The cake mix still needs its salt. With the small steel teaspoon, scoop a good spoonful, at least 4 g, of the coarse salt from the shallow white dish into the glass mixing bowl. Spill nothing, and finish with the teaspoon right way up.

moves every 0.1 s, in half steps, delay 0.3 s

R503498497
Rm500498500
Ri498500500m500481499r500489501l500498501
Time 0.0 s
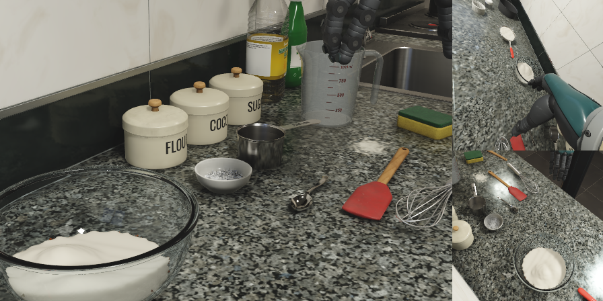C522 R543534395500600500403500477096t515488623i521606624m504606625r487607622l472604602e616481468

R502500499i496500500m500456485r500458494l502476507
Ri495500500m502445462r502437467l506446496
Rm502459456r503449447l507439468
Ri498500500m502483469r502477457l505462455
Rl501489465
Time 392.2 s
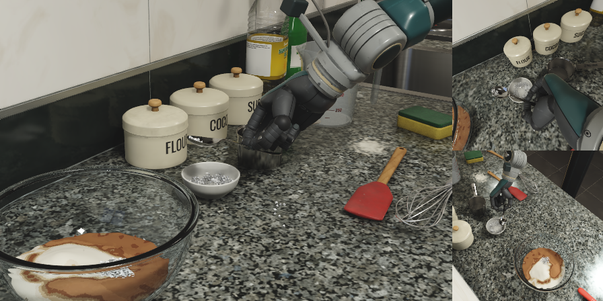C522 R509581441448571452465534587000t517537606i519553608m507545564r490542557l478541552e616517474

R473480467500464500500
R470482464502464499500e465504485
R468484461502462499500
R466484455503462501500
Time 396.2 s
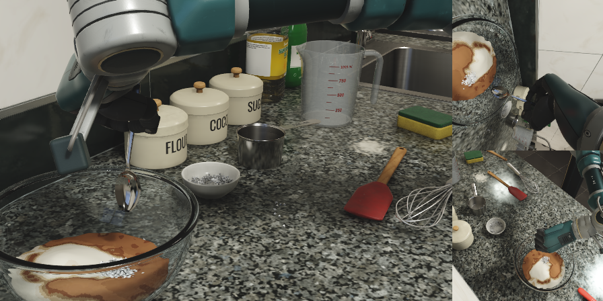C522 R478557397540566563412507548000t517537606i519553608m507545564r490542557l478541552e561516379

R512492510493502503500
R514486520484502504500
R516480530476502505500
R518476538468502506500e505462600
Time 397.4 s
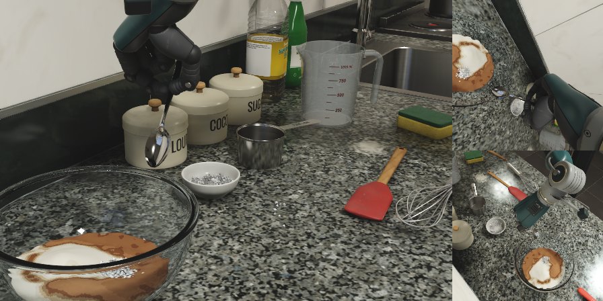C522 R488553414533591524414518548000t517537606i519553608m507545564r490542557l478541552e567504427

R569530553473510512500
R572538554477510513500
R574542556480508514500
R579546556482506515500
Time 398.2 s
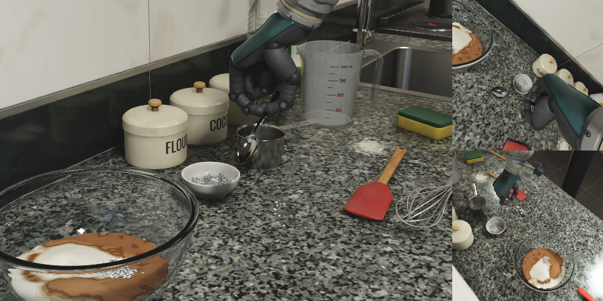C522 R517568437514598486417519552000t517537606i519553608m507545564r490542557l478541552e603513468

R569548547484506514500
R555550539486504514500
R541552530487502511500
R529550521486502509500e534506504
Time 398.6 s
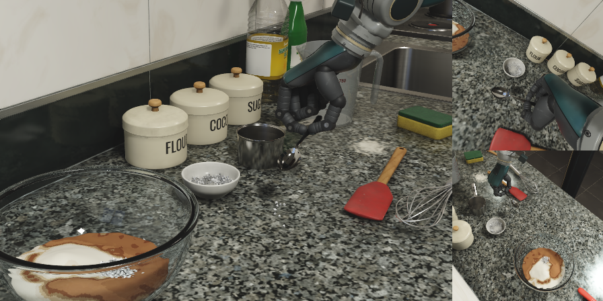C522 R532579449501596473417516553000t517537606i519553608m507545564r490542557l478541552e627514477

R522550518488502507500e520508503
R517544511488500507500e510502503
R511534507488500507500e503500501
R508524504491500505500
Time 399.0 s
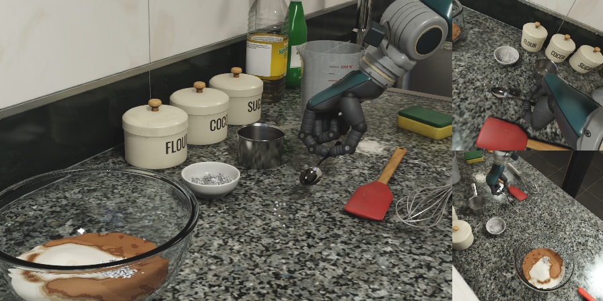C522 R540590455493593463417515553000t517537606i519553608m507545564r490542557l478541552e639513479

R504518500495500504500
R503514497
R501510497502498499500
R501506497504498499500
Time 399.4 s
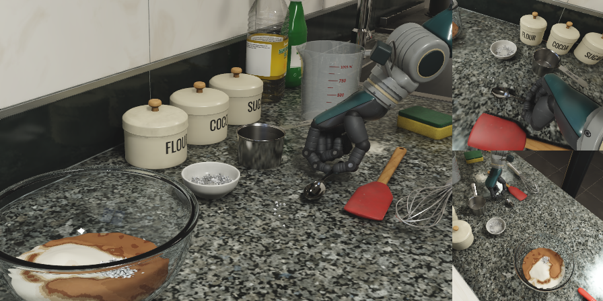C522 R542598457489589456416515552000t517537606i519553608m507545564r490542557l478541552e641513479

hold
hold
hold
hold
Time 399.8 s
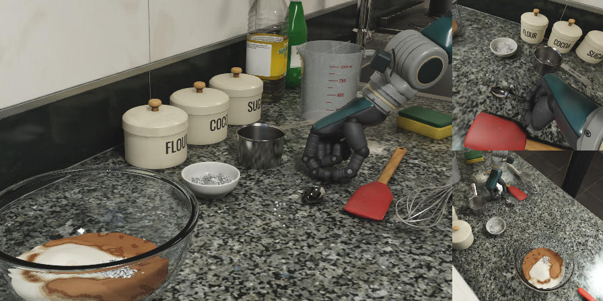C522 R541600457489590457415515551000t517537606i519553608m507545564r490542557l478541552e640513479

hold
hold
R502500495
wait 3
Rt501503499i500499500
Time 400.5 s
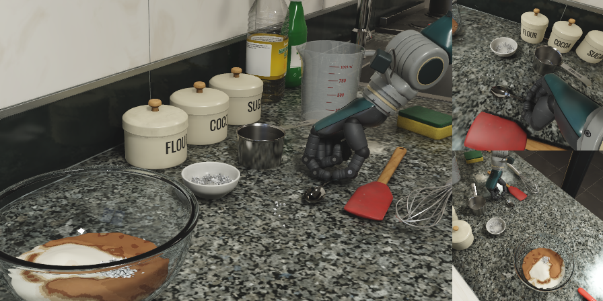C522 R541600456489590457415515551000t517537606i519553608m507545564r490542557l478541552e639514479

Rt499500500i500499500
Rt500499500i500501500
Rt500498500i500502500
Rt500497500i499503500
Rt500495500i499507500m500500502r500500502l500500502
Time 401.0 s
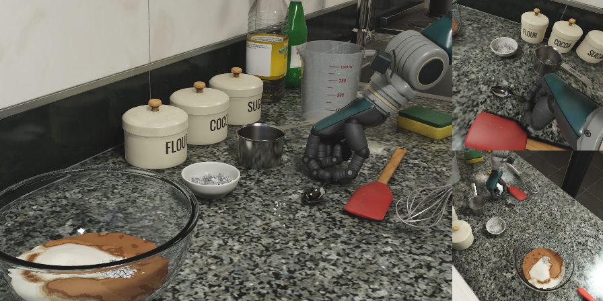C522 R541600456489590457415515551000t517537606i519553608m507545564r490542557l478541552e639514479

Rt500491502i499511500m500499505r501498503l501498503
Rt500494501m500499507r501497504l500499503
Rt500497500m499500506r500498504l501498503
Rm499500504r500498503l501498503
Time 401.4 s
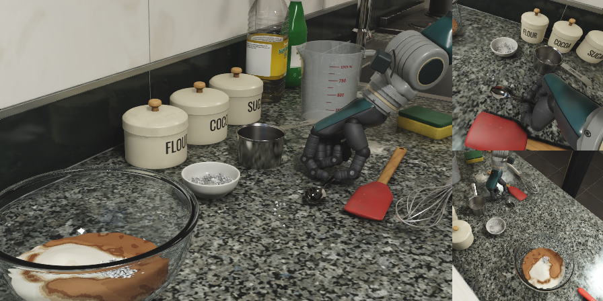C522 R541600456489590457415515551004t517533606i518559608m507544566r490542558l478541553e639514479

Rm500500503r500500502l501499503
Rr500500502
Rm500500501
Rr500500502l500500501
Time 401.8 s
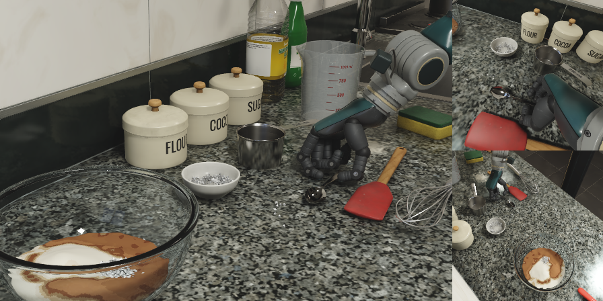C522 R541600456489590457415515551011t517528607i518566608m506544574r490539564l479539558e639514479

R502496499r500501501l500500501
R501490497r500501501
R503478497
R503464497502500499500
R506450493506500498500
R509438490512500498500
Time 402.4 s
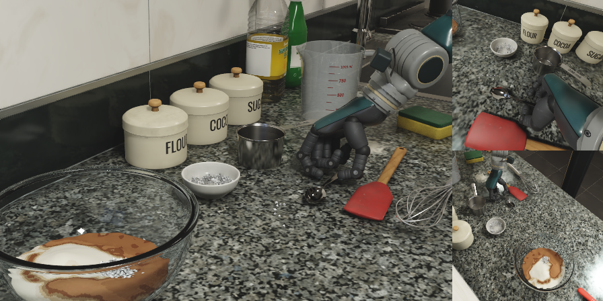C522 R541599457489590457415515551011t517528607i518566608m506544574r490540565l479539559e640513479

R514428486521502499500
R517420483525502499500e523504500
R519416482526502497500
R519418482526502497500
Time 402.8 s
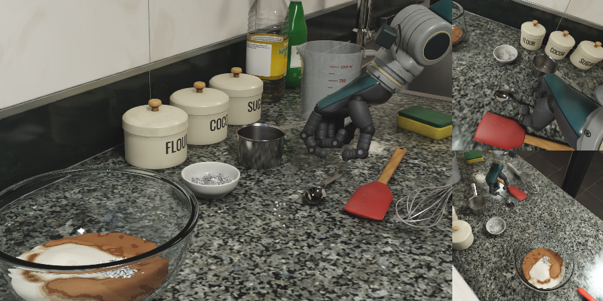C522 R542589456490592461416513552011t517528607i518566608m506544574r490540566l479539559e645512479

R516434486525502497500
R510454488516502498500
R505474492510500498500
R502488495504500499500
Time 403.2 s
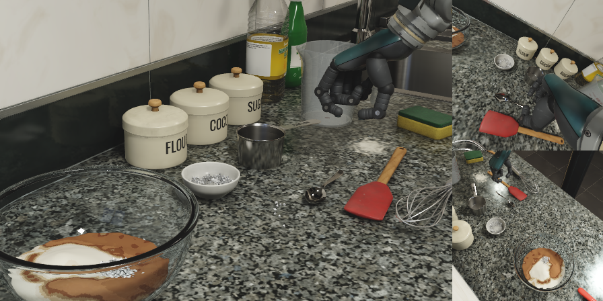C522 R547569453491598482417503556011t517528607i518566608m506544574r490540566l479539559e649512479

R501498497
hold
hold
hold
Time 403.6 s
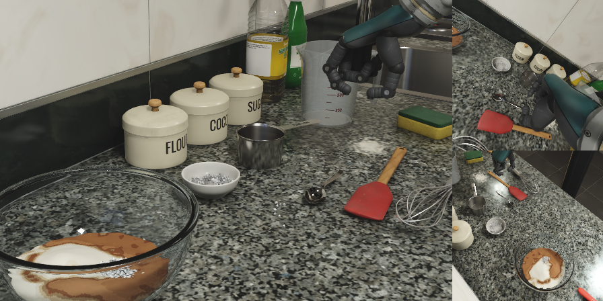C522 R548565452492599489418500557011t517528607i518566608m506544574r490540566l479539559e648512479

hold
hold
hold
hold
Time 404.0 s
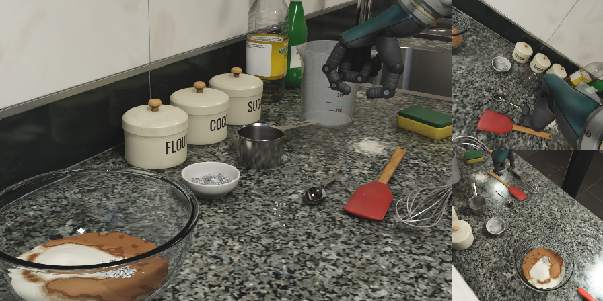C522 R548565452492599488418500557011t517528607i518566608m506544574r490540566l479539559e648512479

hold
hold
hold
hold
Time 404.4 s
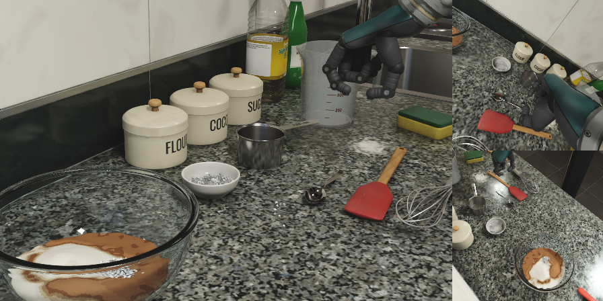C522 R548565452492599488418500557011t517528607i518566608m506544574r490540566l479539559e648512479

done
